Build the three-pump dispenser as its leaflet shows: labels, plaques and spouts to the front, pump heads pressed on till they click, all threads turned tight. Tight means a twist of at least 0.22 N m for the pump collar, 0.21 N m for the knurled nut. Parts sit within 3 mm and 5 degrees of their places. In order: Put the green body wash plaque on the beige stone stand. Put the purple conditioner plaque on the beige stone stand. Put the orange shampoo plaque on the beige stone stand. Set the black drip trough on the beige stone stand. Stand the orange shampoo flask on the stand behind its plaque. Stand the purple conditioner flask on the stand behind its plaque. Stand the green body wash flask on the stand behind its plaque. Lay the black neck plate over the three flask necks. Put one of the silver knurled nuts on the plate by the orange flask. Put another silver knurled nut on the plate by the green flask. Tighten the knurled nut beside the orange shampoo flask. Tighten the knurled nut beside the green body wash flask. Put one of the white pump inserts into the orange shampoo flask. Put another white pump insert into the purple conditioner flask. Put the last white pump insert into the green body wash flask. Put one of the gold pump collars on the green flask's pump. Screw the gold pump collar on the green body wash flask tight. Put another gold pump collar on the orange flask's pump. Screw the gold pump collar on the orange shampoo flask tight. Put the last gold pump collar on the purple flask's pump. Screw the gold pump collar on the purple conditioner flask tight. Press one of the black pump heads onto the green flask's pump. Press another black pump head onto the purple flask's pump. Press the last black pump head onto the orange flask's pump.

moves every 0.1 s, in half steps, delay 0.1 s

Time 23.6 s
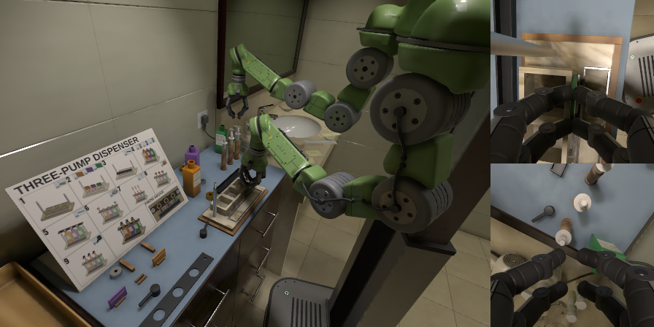C531 R498601524500600500400500497010t518487647i518512646m482512646r482487646e557559479 L516638445494598520589515456000t518507645i518493646m482495645r482505645e563589370

L502510493
L500510492499498501500
L501514499486498505500
L504518504473498509500
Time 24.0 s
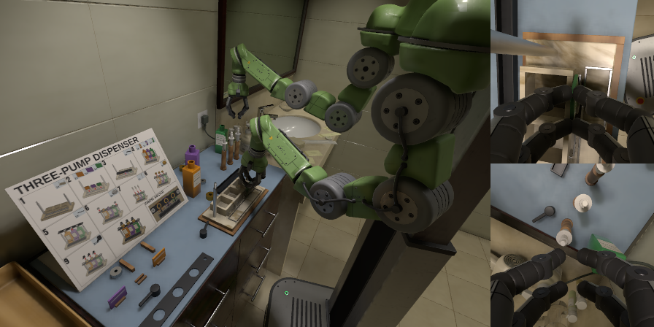C531 R498600524500600500400500497010t518487647i518512646m482512646r482487646e557559479 L516638445493598520589516457000t518507645i518493646m482495645r482505645e563590370

L504522504477498505500
L501526499486498497500
hold
hold
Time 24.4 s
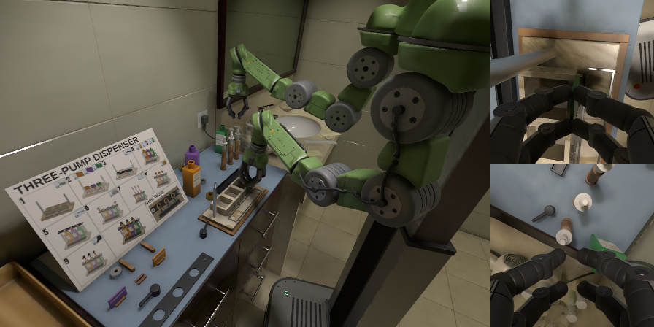C531 R498600524500600500400500497010t518487647i518512646m482512646r482487646e557559479 L516638447490599506589512456000t519507645i518493646m482495644r482505644e561587377

hold
hold
L502512490502502496500
L502500487507506493500
